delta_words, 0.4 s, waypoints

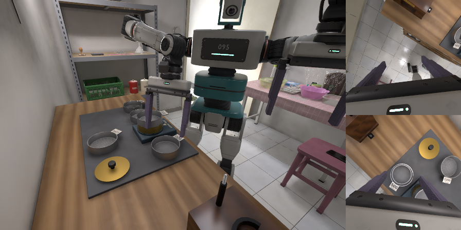R -21 283 446, -9 97 -23, -93 0 38, 116. L 327 173 353, 0 100 0, -93 0 37, 128. Base. Camera 384, 1 46 89, 100 -2 0

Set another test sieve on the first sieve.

R right 3 down 66 near 4 tipnear 1 ccw 4 L right 0 B500500500
